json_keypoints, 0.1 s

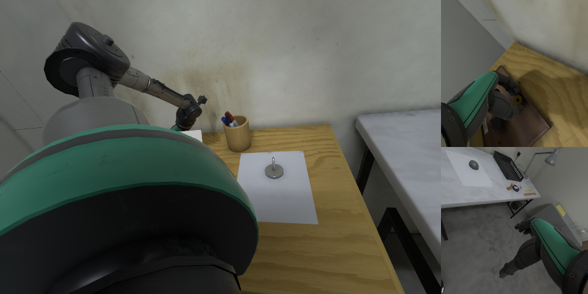R 409 -331 265, 0 0 -100, 100 0 0, 96, tips 15 -12 123, 21 106 124, 4 106 125, -13 107 122, -28 104 102. L 165 775 8, 0 0 -100, 67 -74 -1, 29, tips 15 -24 125, 24 -68 126, 6 -68 126, -10 -40 66, -21 -39 60. Base. Head 67 32. Camera 129 82 462, 20 78 -59, 90 -39 -20
{"right": {"points": [409.1, -330.9, 385.1, 351.0, -330.9, 265.1, 467.0, -330.8, 265.1], "thumb": [14.9, -12.0, 123.1], "index": [21.1, 105.6, 124.2], "middle": [3.9, 106.3, 125.3], "ring": [-12.6, 106.7, 121.6], "little": [-28.2, 104.3, 102.2]}, "left": {"points": [165.8, 774.2, 127.7, 181.8, 756.5, 7.5, 149.0, 793.0, 7.8], "thumb": [15.3, -23.9, 124.9], "index": [23.7, -67.7, 125.8], "middle": [6.2, -68.3, 125.6], "ring": [-9.8, -40.5, 66.0], "little": [-21.4, -39.3, 59.6]}, "base": [0.0, 0.0, 0.000], "head": [1.175, 0.560]}

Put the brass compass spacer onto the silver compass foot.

{"right": {"points": [409.3, -330.7, 384.9, 351.3, -330.8, 265.0, 467.3, -330.7, 264.9]}, "left": {"points": [166.6, 773.1, 121.5, 179.2, 758.7, 1.4, 153.5, 787.3, 1.5], "thumb": [15.3, -30.0, 124.9], "index": [23.8, -61.3, 125.8], "middle": [6.2, -62.4, 125.6], "ring": [-10.0, -40.8, 65.6], "little": [-21.2, -39.3, 59.7]}, "base": [0.0, -0.1, 0.000]}
